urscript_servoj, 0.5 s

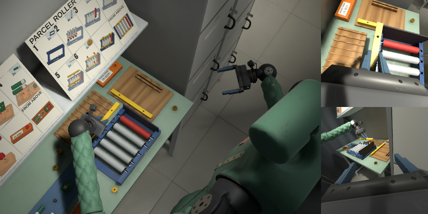R joints -24 -1 39 123 -87 86 -75, 422 -385 198, 64 75 -19, 76 -65 -2, 110. L joints 23 33 -38 99 71 -69 -51, 718 108 119, 7 -65 -75, -99 -11 0, 19. Torso joints 933. Base. Camera 129 505 1742, 25 -35 -90, -75 -66 5
servoj([-0.4147, -0.0119, 0.6875, 2.1501, -1.5253, 1.4970, -1.3021]) # right
rq_move(0) # right
servoj([0.4059, 0.5757, -0.6546, 1.7193, 1.2364, -1.2117, -0.8979]) # left
rq_move(211) # left
set_torso([0.933])
set_base([0.000, 0.000, 0.0000])

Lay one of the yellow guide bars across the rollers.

servoj([0.3975, 0.5783, -0.6552, 1.6992, 1.2448, -1.2027, -0.9290]) # left
rq_move(255) # left
set_base([0.000, 0.000, -0.0003])
